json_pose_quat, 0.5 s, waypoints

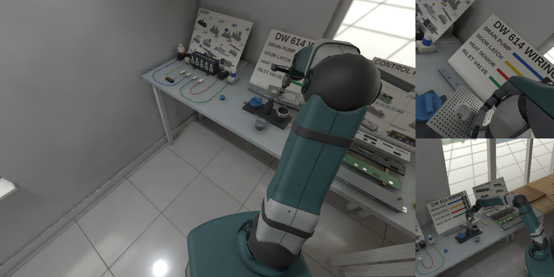R 616 -294 160, 6 8 -99, 79 -61 0, 14, tips 15 27 125, 16 67 126, 6 45 64. Base. Camera 14 159 657, 61 -11 -78, -18 -98 0
{"arm": {"position": [0.616, -0.294, 0.160], "rotation": [0.022, -0.895, -0.443, -0.046], "gripper": 0.014, "thumb": [0.015, 0.027, 0.125], "index": [0.016, 0.067, 0.126], "middle": [0.006, 0.045, 0.064]}, "base": [0.000, 0.000, 0.000]}

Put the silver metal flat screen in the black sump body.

{"arm": {"position": [0.617, -0.294, 0.111], "rotation": [0.016, -0.896, -0.442, -0.049], "gripper": 0.000, "thumb": [0.016, 0.041, 0.121], "index": [0.017, 0.054, 0.122]}, "base": [0.000, 0.000, 0.001]}
